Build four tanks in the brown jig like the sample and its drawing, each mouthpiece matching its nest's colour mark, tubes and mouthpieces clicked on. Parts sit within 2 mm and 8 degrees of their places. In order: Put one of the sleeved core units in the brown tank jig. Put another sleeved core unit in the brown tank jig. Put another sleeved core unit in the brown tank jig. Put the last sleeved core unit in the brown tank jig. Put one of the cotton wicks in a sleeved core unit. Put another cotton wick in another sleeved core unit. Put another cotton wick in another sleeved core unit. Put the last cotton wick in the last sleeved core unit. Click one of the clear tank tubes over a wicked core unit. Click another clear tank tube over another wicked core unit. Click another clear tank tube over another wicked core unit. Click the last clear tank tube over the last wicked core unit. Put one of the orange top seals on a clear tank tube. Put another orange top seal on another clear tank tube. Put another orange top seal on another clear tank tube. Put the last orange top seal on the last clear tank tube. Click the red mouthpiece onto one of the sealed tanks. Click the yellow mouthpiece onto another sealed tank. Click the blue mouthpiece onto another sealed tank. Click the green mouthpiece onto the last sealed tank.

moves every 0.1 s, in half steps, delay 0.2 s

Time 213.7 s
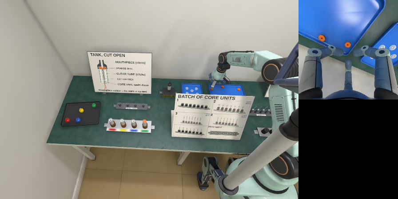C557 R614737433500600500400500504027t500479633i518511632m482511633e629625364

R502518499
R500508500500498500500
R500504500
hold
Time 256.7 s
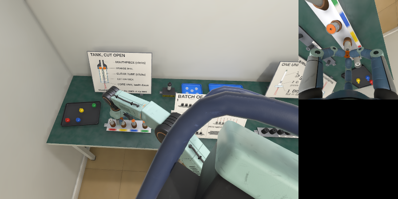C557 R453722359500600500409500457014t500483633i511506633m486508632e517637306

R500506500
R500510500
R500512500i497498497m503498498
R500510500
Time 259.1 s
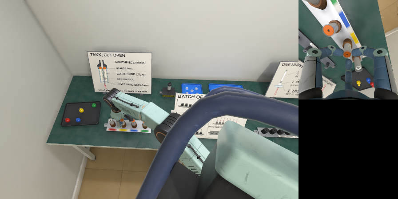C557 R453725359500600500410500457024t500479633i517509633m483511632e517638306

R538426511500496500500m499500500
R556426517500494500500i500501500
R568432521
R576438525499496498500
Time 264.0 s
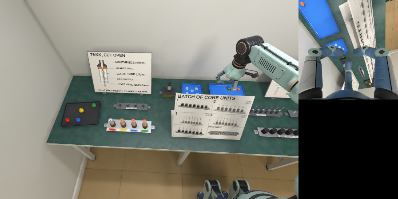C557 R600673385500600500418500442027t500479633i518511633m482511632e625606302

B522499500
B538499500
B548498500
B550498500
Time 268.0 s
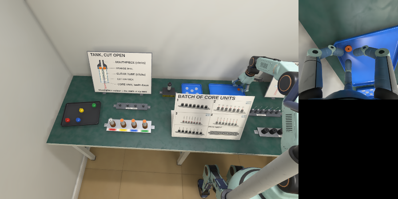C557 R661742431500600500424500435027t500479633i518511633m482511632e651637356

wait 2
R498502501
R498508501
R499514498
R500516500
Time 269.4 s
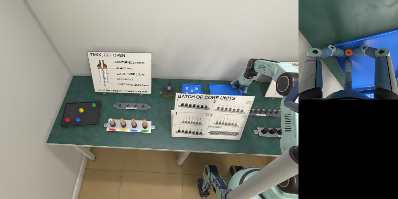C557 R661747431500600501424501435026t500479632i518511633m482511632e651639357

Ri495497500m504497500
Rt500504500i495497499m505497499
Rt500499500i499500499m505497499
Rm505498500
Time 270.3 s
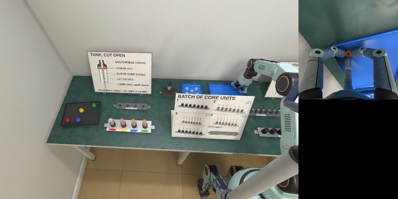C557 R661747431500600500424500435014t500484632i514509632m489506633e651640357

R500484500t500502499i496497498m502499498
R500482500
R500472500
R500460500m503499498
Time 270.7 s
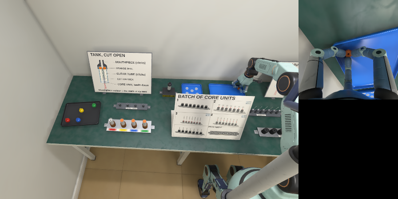C557 R661744431500600500424500435014t500484632i514509633m489506632e651638357

R500440500
R500420500
R500410500
R500410500
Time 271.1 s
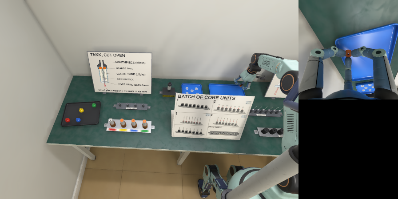C557 R661731431500600500424500435014t500484632i514509633m489506632e650631353

R500426500t500503499m503498498
R500450500i496496497
R501474502i496496498
Ri497497498m503499498
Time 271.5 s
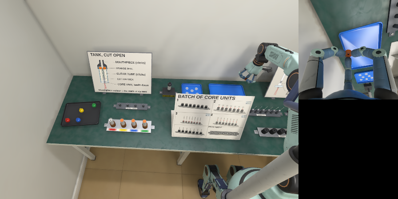C557 R661715431500600500424500435014t500484633i514508633m489506632e650625349

hold
hold
B499500500
B490500500
B476501500
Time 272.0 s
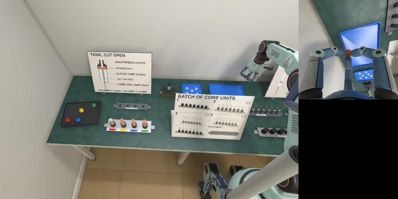C557 R661714431500600500424500435014t500484633i514508633m489506632e650625349

B461501500
B452502500
B450502500
B456501500
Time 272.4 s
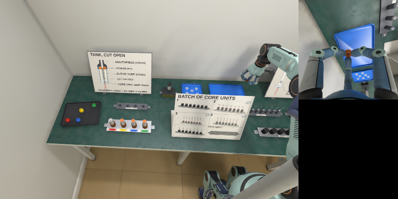C557 R660714419500600500424500435014t500484633i514508633m489506632e649625334

B469501500
B486501500
hold
B503502500
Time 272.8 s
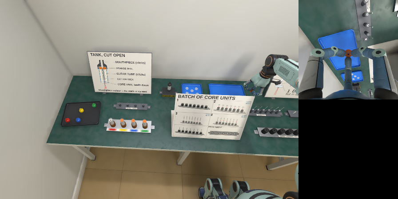C557 R659714401500600501424500435014t500484633i514508633m489506632e648625320

B502504500
B500506500
B499508500
R500500500 B499510500
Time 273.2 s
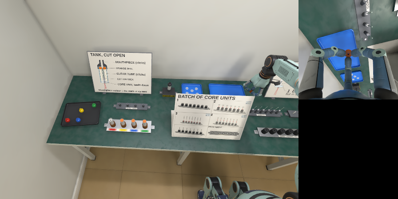C557 R658714403500600500424500435014t500484633i514508633m489506632e646625321

B500512500
B500514500
Rt500503498m502499499 B500516500
B500518500
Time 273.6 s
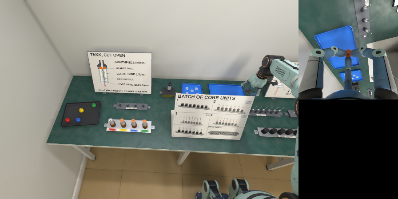C557 R653714403500600500424500435014t500484633i514508633m489506632e641625321

B500519500
B501521500
B501523500
B500525500
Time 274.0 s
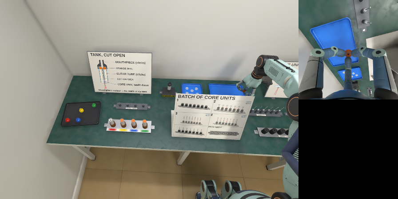C557 R645714403500600500424500435014t500484633i514508633m489506632e633625321

B500526500
B501527500
B501528500
B501530500
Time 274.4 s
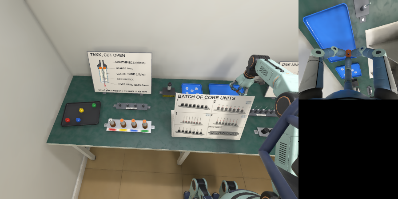C557 R634714404500600500424500435014t500484633i514508633m489506632e621625322

B500531500
B500533500
B501534501
B501535501
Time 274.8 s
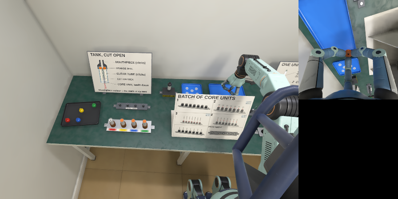C557 R621714405500600500424500435014t500484633i514508633m489506632e608625323

B501535500
B501536500
B501537500
B500538500
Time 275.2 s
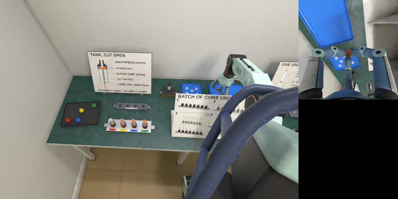C557 R605714406500600500424500435014t500484633i514508633m489506632e592625324

B500539500
B501539500
B501540500
B501540500
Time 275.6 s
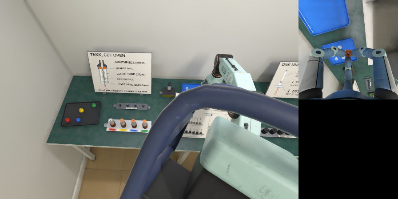C557 R588714406500600500424500435014t500484633i514508633m489506632e575625324

B501540500
B501541500
B501541500
B501540500
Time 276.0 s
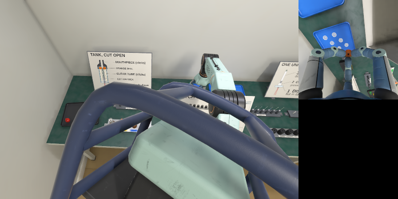C557 R571714407500600500424500435014t500484633i514508633m489506632e557625326

B501540500
B500540500
B500540501
B501539501
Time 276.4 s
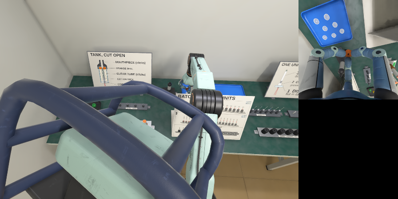C557 R553714408500600500424500435014t500484633i514508633m489506632e540625326

B501539500
B501538500
B501537500
B501537500
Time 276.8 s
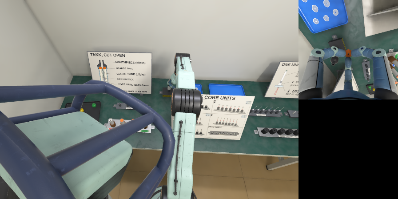C557 R535714409500600500424500434014t500484633i514508633m489506632e523625327

B501536500
B501535500
B500534500
B500533500
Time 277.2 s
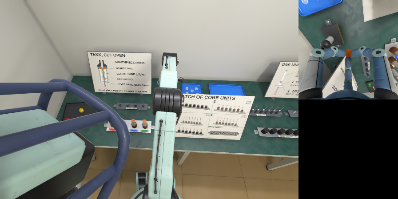C557 R519714410500600500425500434014t500484633i514508633m489506632e507625328

B501532500
B501530500
B501529500
B500528500
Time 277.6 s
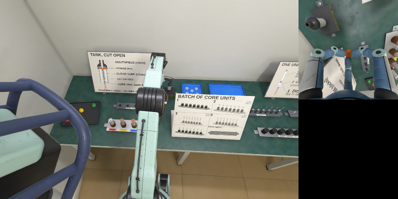C557 R505714411500600500425500434014t500484633i514508633m489506632e493625329

Ri497496497m501499499 B500526500
B500524500
B501523500
B501521500
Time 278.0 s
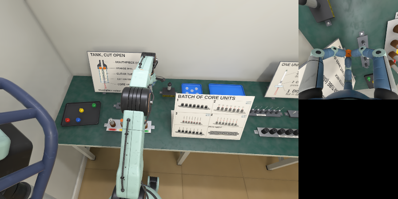C557 R493714411500600500425500434014t500484633i514508633m489506632e481625329

B500520500
B500518500
B500516500
B501514501
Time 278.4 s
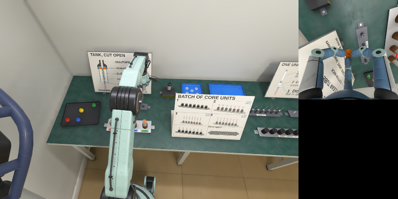C557 R484714412500600500425500434014t500484633i514508633m489506632e472625330

B501513501
B500511500
B500509499
B500506500
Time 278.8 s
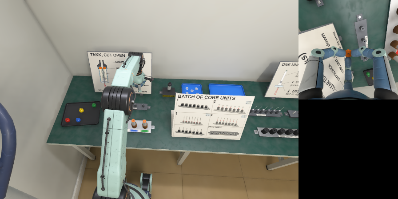C557 R477714413500600500425500434014t500484633i514508633m489506632e466625330

B500505500
hold
hold
hold
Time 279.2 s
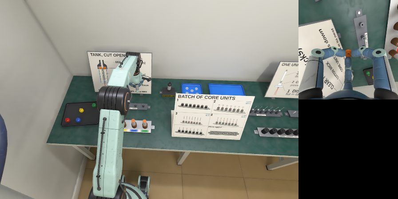C557 R475714413500600500425500434014t500484633i514508633m489506632e464625330

R499500498
R487498483
R472496466
R456496446
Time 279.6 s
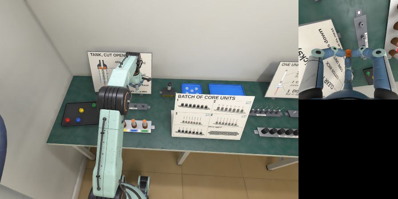C557 R475714412500600500425500434014t500484633i514508633m489506632e464623329

R444496431
R439494425
R436494422t500504497m502498499
R436498422i496496497
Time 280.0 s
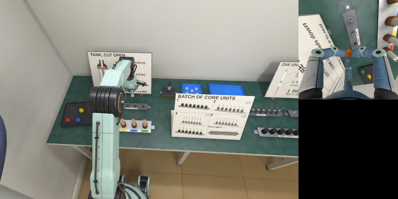C557 R464714399500600501424500434014t500484633i514508633m489506632e459611319

R435500420m502498498
R436502422i496495497
R436506422
R439512423
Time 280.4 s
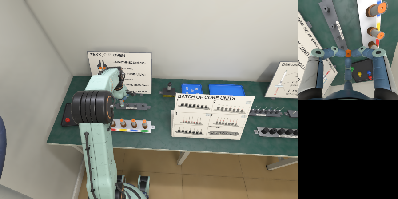C557 R450713382500600501424501434014t500484633i514508633m489506632e454602307

R440518426i497496498m502498499
R453526443t500503498m501499499
R471532462i497497498
R487528482
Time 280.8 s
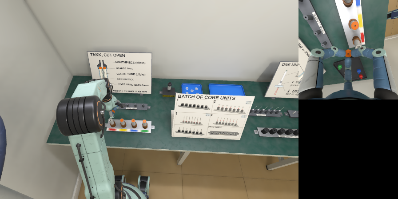C557 R437717365500600501424500434014t500484632i514508633m488506632e450597300

R496520495i497498498
R498512501
R500506500
hold
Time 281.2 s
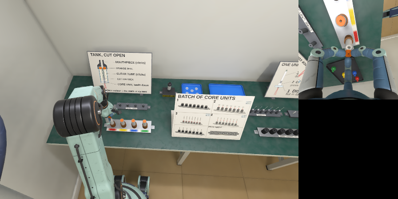C557 R434722362500600500424500434014t500485632i514508633m488506632e449598302

R500502500
Ri496497498
hold
hold
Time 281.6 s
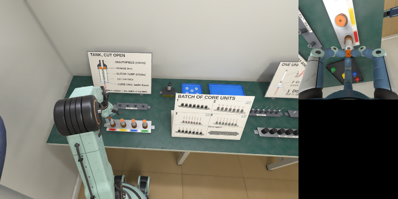C557 R434723362500600500424500434014t500485632i514508633m488506632e449599302

R503504497
R505508496
R503508497
R500506500
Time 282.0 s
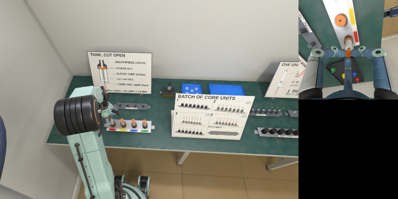C557 R435723361500600500424500434014t500485632i514508633m488506632e449599302

R500506500
R500508500
R500508500
R500506500
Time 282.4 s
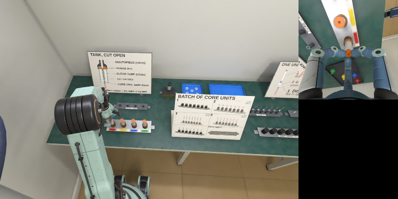C557 R435725361500600500424500434014t500485632i514508633m488506632e449599303

R500504500
R500504500
hold
hold
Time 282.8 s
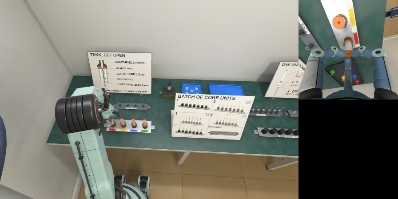C557 R435726361500600500424500434014t500485632i514508633m488506632e449600304

Rt500502499i497498498
Rt500501500i499499500m501500500
Rt500499500i501501500m499501500
Rt500497500i503502500m497502500
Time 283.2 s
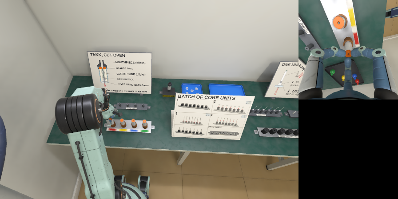C557 R435726361500600500424500434014t500484633i514508633m488506632e449600304

Rt500494500i505503500m495503500
Rt500496500i505503500m495503500
Rt500497500i504503500
Rm498502500
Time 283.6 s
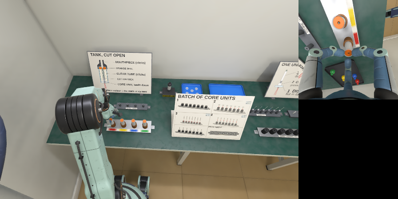C557 R435726361500600500424500434023t500480633i518510633m484509632e449600304

R500498500i501501500
R500482500i499499500
R500464500
R500458500
